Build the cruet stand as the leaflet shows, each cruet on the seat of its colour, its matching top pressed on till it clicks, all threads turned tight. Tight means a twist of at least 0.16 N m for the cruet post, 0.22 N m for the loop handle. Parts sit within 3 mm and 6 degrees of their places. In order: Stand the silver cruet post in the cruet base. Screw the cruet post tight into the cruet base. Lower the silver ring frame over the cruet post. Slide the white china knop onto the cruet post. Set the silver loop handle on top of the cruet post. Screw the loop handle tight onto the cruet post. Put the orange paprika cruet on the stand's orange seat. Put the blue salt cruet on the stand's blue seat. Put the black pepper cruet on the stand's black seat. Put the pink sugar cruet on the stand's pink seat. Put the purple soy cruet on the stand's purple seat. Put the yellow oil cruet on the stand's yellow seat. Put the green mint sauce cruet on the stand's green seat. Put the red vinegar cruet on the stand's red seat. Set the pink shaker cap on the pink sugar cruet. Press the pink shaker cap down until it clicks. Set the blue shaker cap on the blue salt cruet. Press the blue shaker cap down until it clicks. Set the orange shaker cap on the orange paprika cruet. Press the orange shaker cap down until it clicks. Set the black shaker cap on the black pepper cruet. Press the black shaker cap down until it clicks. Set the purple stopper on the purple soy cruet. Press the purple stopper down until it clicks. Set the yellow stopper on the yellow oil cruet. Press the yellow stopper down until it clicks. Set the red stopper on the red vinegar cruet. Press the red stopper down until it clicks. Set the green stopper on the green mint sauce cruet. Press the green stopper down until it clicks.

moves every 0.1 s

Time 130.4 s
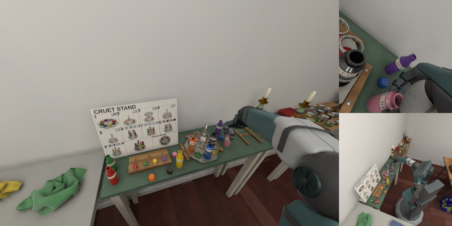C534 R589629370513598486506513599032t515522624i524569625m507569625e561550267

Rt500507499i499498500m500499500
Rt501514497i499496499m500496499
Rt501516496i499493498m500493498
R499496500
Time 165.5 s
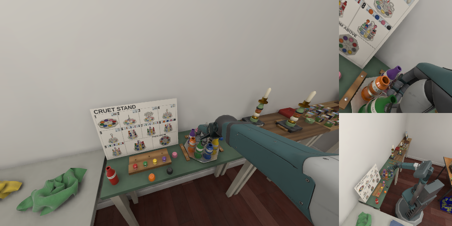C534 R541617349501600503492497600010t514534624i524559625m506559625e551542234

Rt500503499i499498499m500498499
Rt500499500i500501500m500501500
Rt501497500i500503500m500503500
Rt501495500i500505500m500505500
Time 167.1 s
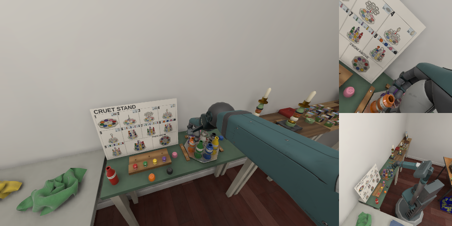C534 R525603344499600502481498598028t515525624i524569625m506569625e552542229

R448493484499490502500
R447495484498489502500
R446497484498489502500
R446498483498490502500
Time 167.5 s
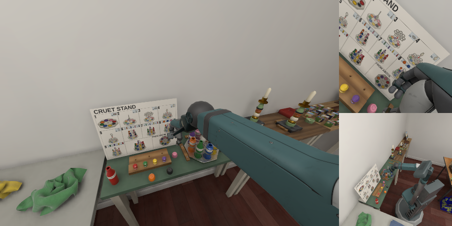C534 R504601338497600499466499594028t515525624i524569625m506569625e553542230

R446498483499490502500
R446500484499490502500
R445501483498490502500
R445502483498490502500
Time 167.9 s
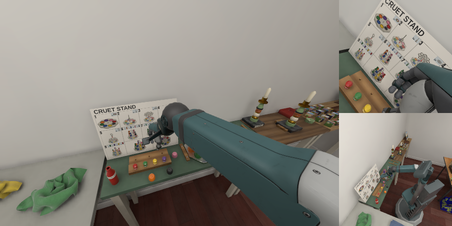C534 R482600331495600497452501588028t515525624i524569625m506569625e551542234

R446502483498491502500
R446504483498491502500
R446505483498491502500
R446506482498492502500
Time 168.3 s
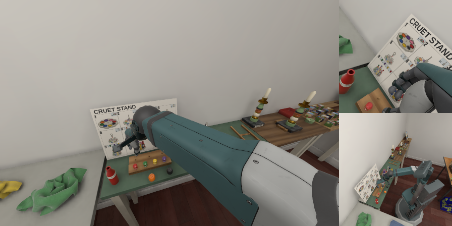C534 R463602326494600494443502582028t515525624i524569625m506569625e544543241

R447509482498492502500
R449512483498493501500
R454515484498494501500
R461518486499495501500
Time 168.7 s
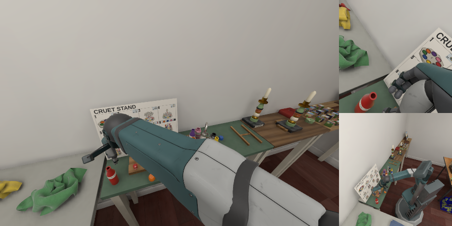C534 R441607318494599490434504575028t515525624i524569625m506569625e535545247

R474519490
R486518494500499501500
R494511496
hold
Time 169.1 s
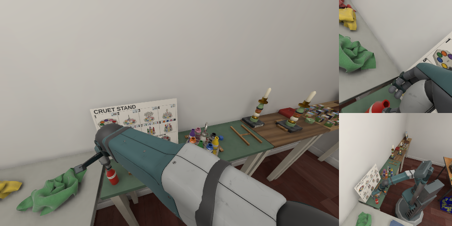C534 R435613316494599489432503573028t515525624i524569625m506569625e530547250

R500500499500500500500
hold
R500501500
R500507500
R500513500
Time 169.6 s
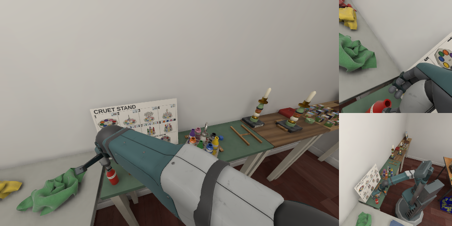C534 R435615316494599489432504573028t515525624i524569625m506569625e530547250

R500515500
R500514500
R501508500
R501503500
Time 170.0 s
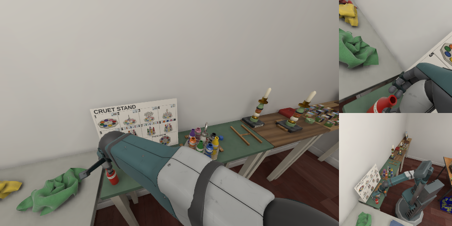C534 R435620316494599489432504573028t515525624i524569625m506569625e529547250

hold
hold
Rt500504500i500496500m500496500
hold
Ri500496500m500496500
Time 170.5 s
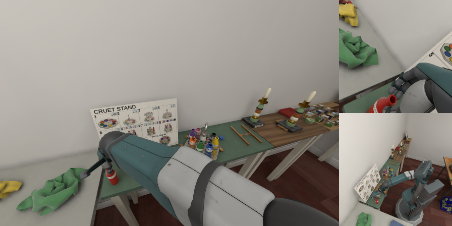C534 R435620316494599489432504573022t515528624i524565625m506565625e529547250

Rt500503500i500496500m500496500
Rt500503500i500496500m500496500
Ri500496500m500496500
Rt500503500i500495500m500496500
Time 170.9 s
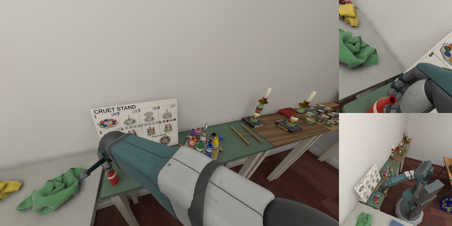C534 R435620316494599489432504573015t515531624i524561625m506561625e529547250

Rt500503500i500495500m500496500
Rt500499500i499499500m500498500
Rt501505499i499498499m500498499
Rt501511497i498496498m500496498
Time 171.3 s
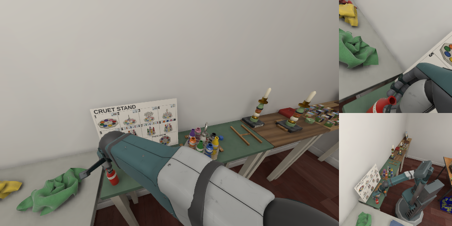C534 R435620316494599489432504573013t515531624i524559625m506559625e529547250

R500500500t502516495i499494498m500494497
R500495500i499494498
R501485501t501515495i499492498m500493497
R505476504500501500500
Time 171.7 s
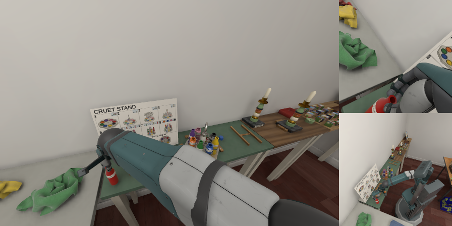C534 R436616317494599489432504573011t515533624i524559625m507559625e530547250

R512471509500503500500
R520471515500505500500t501514496
R530473522500508500500
R538477528500510500500
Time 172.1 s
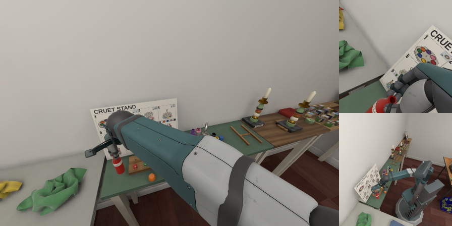C534 R445604324492599490439503579011t515533624i524559626m507559625e534545249

R542482531500510500500
R543485532500510500500
R544487531500511500500
R545488531500511500500
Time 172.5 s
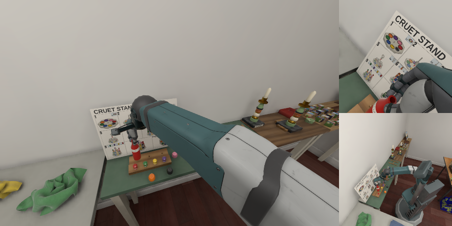C534 R463598337490599491453503588011t515533624i524559626m507559625e539544248

R546489531500511499500
R547490531500511499500
R548490530500511500500
R548489529501511500500
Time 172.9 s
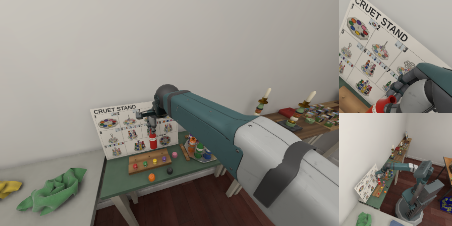C534 R482593349489599493468503595011t515533624i524559626m507559625e543544249

R548490528500511500500
R549490528500511499500
R549490527500511499500
R550491526500511500500
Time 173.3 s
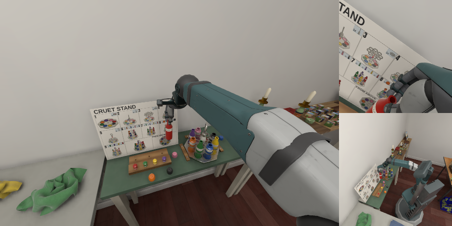C534 R502589360488599494484504599011t515533624i524559626m507559625e545544251

R550491525501511500500
R551491524501511500500
R552492523500511499500
R552493521500510499500
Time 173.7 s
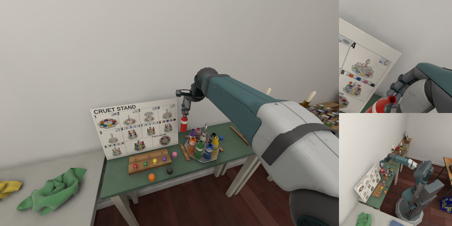C534 R523585370488599496500504600011t515533624i524559626m507559625e547545256

R553494519500510499500
R553497517500511500500
R553502515500511500500
R549509511500509500500
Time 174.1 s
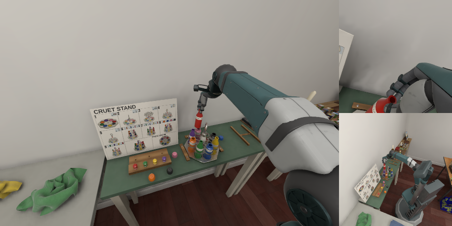C534 R544585377487599498516504599011t515533624i524559626m507559625e551547261

R542515506501507499500t503514495
R532523502501506499500
R522530500500504500500
R513532499500502500500
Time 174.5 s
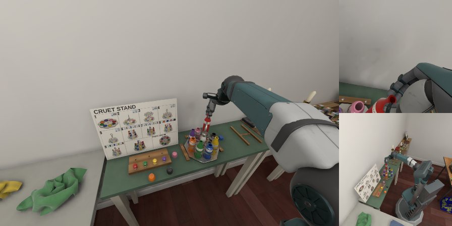C534 R556596378487599499523504597011t516533624i524559626m507559625e553547261

R507527499500501500500
R504517499
R502508500
R500502500
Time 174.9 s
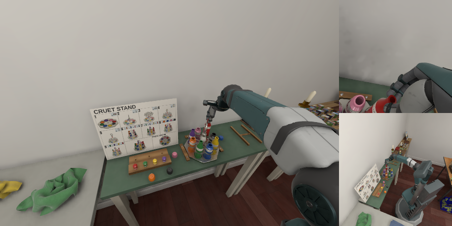C534 R557603378487599499524504597011t516533624i524559626m507559625e554547261

hold
R500499500
R500501500502499499500
R500504499505497498500
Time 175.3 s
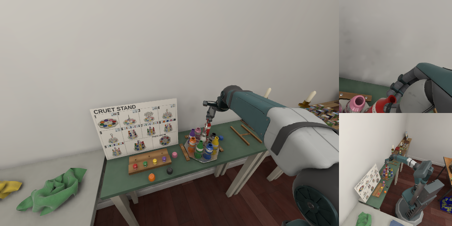C534 R557603378488599501523501597011t516533624i524559626m507559625e553547260

R499508498506497498500
R500510499
R500514500
R500520500t501513496m499492496
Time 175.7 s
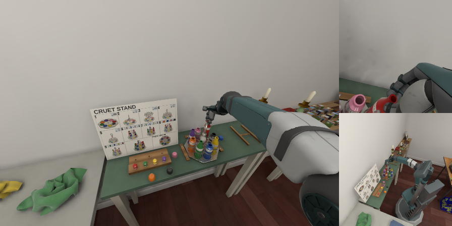C534 R557606378490599507521495598011t516534623i524559626m507560625e553546258

R500526499499500500500
R499528499
R498529498
R498531497
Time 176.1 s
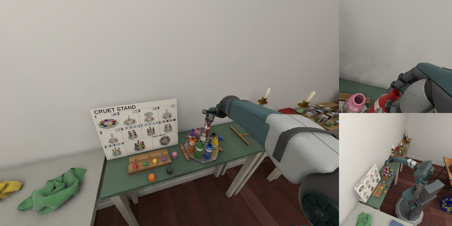C534 R557609380490599510521493597013t517538622i526566627m506567627e553546259

R497530496
R496527496
hold
Rt501511497i498490497m500490497
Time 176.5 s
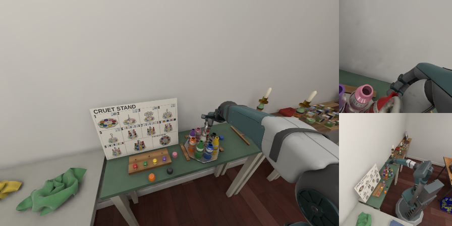C534 R557617378490599506521496598011t515535623i525560626m506561626e553546259

Rt502514495i498493497m500492497
R500499499500500500500
R501500499502499499500
R501499498503499499500
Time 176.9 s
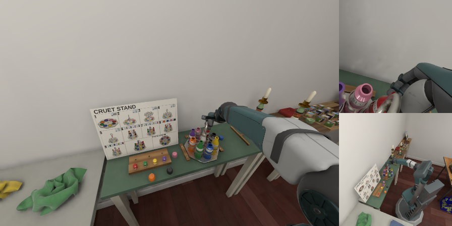C534 R558617377491599508520494598011t515535623i525561626m506562626e553546259

R500500499
R499502500501500500500
R499505500t502514495i499493498
R499505500
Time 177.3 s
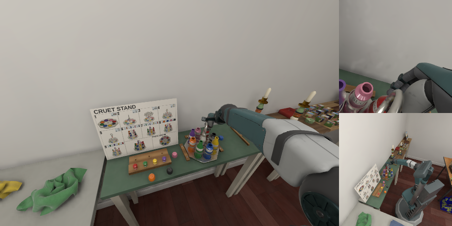C534 R558618378491599510520492598011t515536623i525561626m507562626e553546258

hold
R498502500
hold
hold
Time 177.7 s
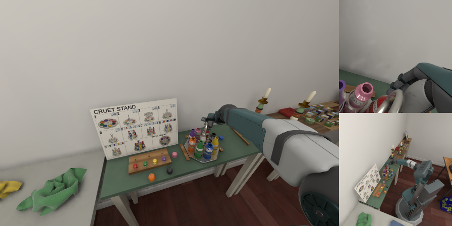C534 R557618378491599510520492598011t515536623i525561626m507562626e553546258

R499500500
R499497499
R498496499500496497500
R497496498502493494500
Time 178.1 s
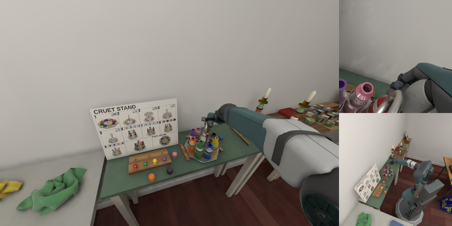C534 R557617377494599510516492598011t515536623i525561626m507562626e553546258

R498498499502494495500t503515495i498494498m499492497
hold
hold
R501500500
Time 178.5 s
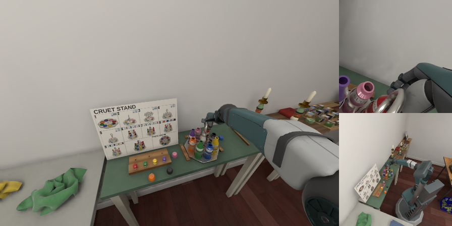C534 R557617377497599511512490599010t516537623i525563626m506562626e553546257

hold
R501501500
hold
R500503500
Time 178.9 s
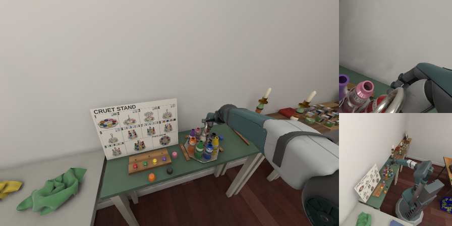C534 R557617377497599511512490599010t516538623i525563626m506562626e553546257

R499505500500499500500
R499504500
hold
hold
R500500499500500500500t501507498i499496499m500496499
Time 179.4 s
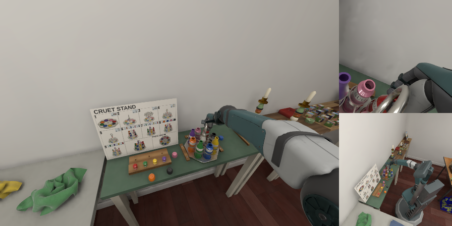C534 R557618377497599511512490599010t516538623i525563626m506562626e553546258

Rt500501500i500499500m500499500
R500499500t500498500i500502500m500502500
Rt500496500i500504500m500505500
R500500500t500489500i500510499m500511499
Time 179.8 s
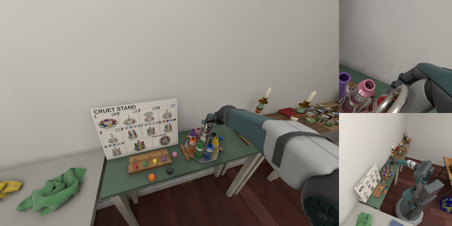C534 R557618377497599511512490599015t516535623i525565626m506564626e553546257

R500499500t500484501i499512499m500512499
R500491500t499487501i499508499m500508499
R500483500i499503500m500503500
R500475498i499499500
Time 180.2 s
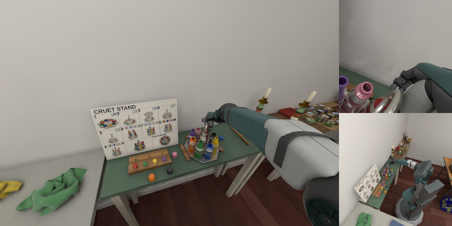C534 R557614377497599511512490599040t515520624i524576625m506575625e553546257

R500469496
R498461489499499500500i500499500
R495457482m501499500
R490463478498498500500
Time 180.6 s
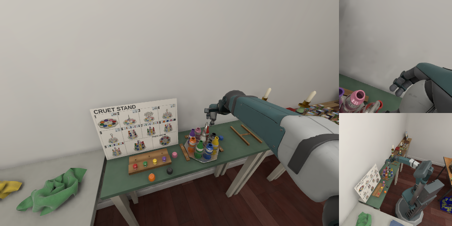C534 R556599373497599510511490599040t515519624i524574626m506575626e553544250

R484474478498496499500
R476487482497494499500
R469498485497492499500
R461511488497490499500
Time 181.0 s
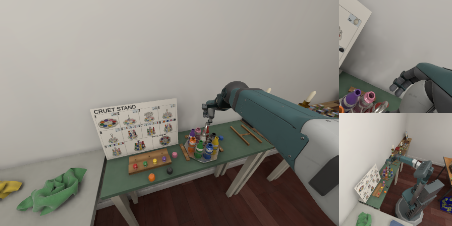C534 R547592364498600506502494600040t515519624i524574626m507574626e551543244

R455520489497489499500
R453527489498489499500
R454532489498489499500
R456535489498490500500
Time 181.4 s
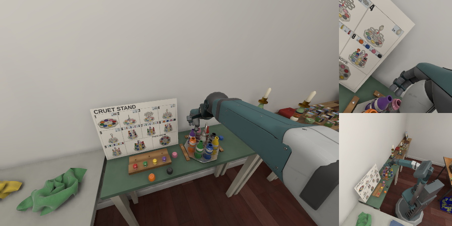C534 R529603360499600503486497599040t515519624i524574626m507574626e550543243

R459538488498490500500
R462540486499491500500
R466541485499492500500
R472543486499493500500
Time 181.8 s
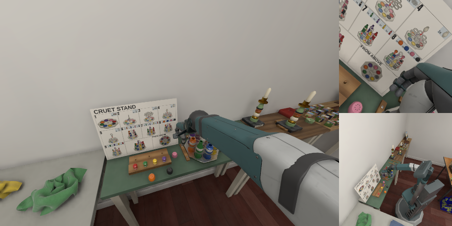C534 R513620354500600501473499596040t515519624i524574626m507574626e548543245

R479542489499495500500
R488534493500497500500
R494525496
R497513498
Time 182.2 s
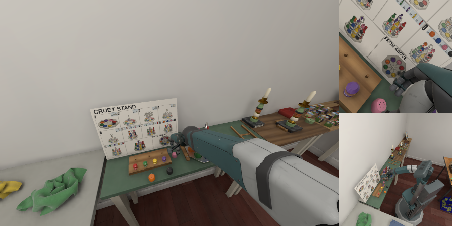C534 R508635351500600500468500595040t515519624i524574626m507574626e546544250

hold
R500500499500500500500
hold
R500501500
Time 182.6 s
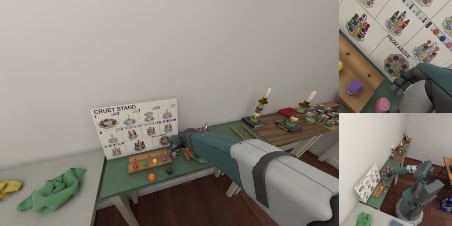C534 R507636351500600500468500595040t515519624i524574626m507574626e546544250

R500508500
R500515500
R500518500
R500516500
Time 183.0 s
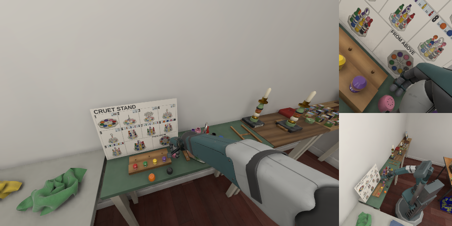C534 R507641351500600500468500595040t515519624i524574626m507574626e545545252

R500510500
hold
hold
hold
Rt500505500i500494500m500494500
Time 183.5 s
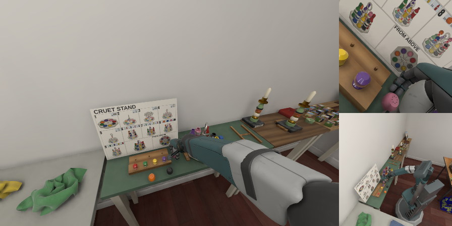C534 R507644351500600500468500595040t515519624i524574626m507574626e544545254

hold
Ri500494500m500494500
Rt500504500i500494500m500494500
Rt500504500i500494500m500494500
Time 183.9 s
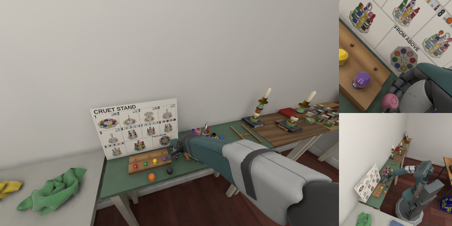C534 R507644351500600500468500595028t515524624i524567626m507567626e544545254

Rt500499500i500494500m500499500
Rt500504499i499498499m499498498
Rt501512497i499496498m499495497
Rt501517496i499495498m499493497
